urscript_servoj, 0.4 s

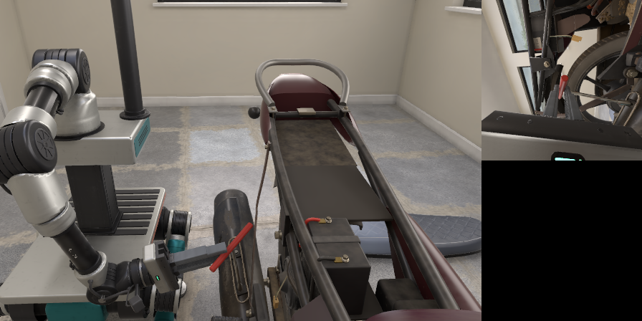R joints -6 95 15 95 -92 -86 -87, 305 400 588, -13 97 19, -24 16 -96, 14. Torso joints 10. Camera 988 416 1145, -90 3 -43, 4 100 0
servoj([-0.1090, 1.6586, 0.2565, 1.6538, -1.6029, -1.5026, -1.5142])
rq_move(227)
set_torso([0.010])

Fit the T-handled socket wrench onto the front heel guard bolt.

servoj([-0.0942, 1.7208, 0.2564, 1.5501, -1.6244, -1.5560, -1.3826])
rq_move(255)
